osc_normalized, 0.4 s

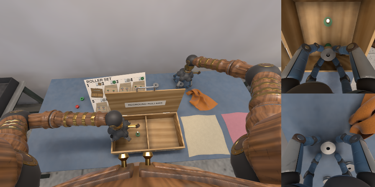R 725 -412 22, 0 0 -100, -71 71 0, 76, tips 0 -47 179, 48 0 179, 0 48 179, -48 0 179. L 307 107 86, 0 0 -100, -71 -70 0, 47, tips 0 34 178, 34 0 179, 0 -33 179, -33 1 179. Base. Camera 105 -6 924, 51 -3 -86, -7 -100 0

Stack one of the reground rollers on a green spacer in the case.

[0.000, 0.000, 0.000, 0.000, 0.000, 0.000, 0.22, 0.000, 0.000, 0.000, 0.000, 0.000, 0.000, 0.000, 0.000, 0.000, 0.000, 0.000, 0.000, 0.000, -0.001, -0.036, -0.010, 0.003, 0.014, 0.67, 0.000, 0.000, 0.000, 0.000, 0.000, 0.000, 0.000, 0.000, 0.000, 0.000, 0.000, 0.000, 0.000, 0.000, 0.000]
